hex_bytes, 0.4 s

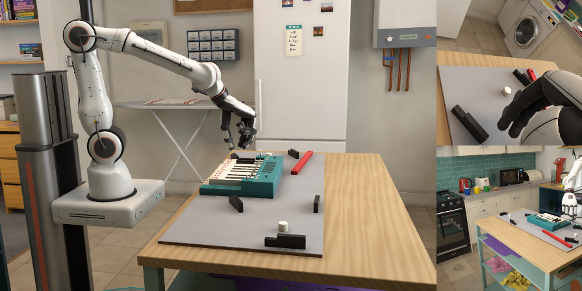R 58 342 1500, -1 100 0, 87 1 49, 24, tips 21 44 177, 34 89 178, 9 90 178, -14 57 93, -30 55 84. Base. Camera 434, -1 22 97, 100 3 0

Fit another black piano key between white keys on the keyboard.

97988E8488037FDA8CD28800800800800800800800800800800800800800800800800800800
